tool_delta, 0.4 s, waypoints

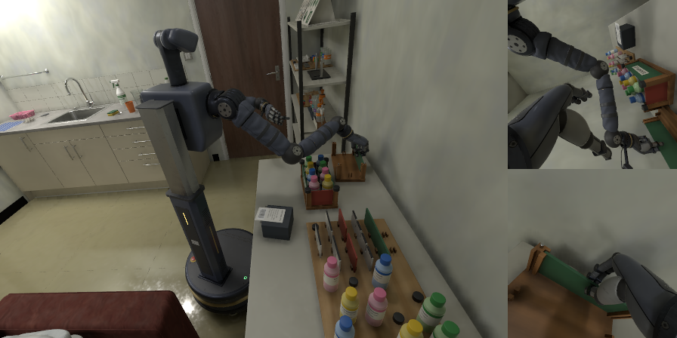R 458 686 1094, 7 100 -1, 98 -7 -17, 0, tips 15 41 125, 24 55 126, 6 56 125, -10 43 56, -22 42 51. L 96 498 1219, 85 28 -44, 41 18 90, 96, tips 15 12 123, 21 -106 124, 4 -106 125, -13 -107 122, -28 -104 102. Base. Camera 1572, -7 54 84, 99 13 0

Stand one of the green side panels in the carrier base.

R500500500500500500512t500490499i500510499m500510500r500499502l501499501 B500500500
